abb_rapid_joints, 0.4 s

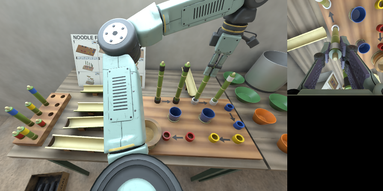R joints -7 116 75 89 63 104 32, 588 -339 234, 0 0 -100, -86 50 0, 19. Torso joints 591. Base. Head -8 48. Camera 234 -11 518, 66 -9 -74, -14 -99 0
MoveAbsJ [-7.0,116.4,75.0,88.6,63.4,104.1,31.7], vmax, fine, tool0;
g_MoveTo 19.4;
Set_torso [590.6];
Set_base [0.0,0.0,0.0];
Set_head [-8.0,48.1];

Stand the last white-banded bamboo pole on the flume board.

MoveAbsJ [-7.6,115.1,75.8,90.7,64.3,102.6,31.0], vmax, fine, tool0;
g_MoveTo 0.3;
Set_base [-0.1,0.1,0.0];
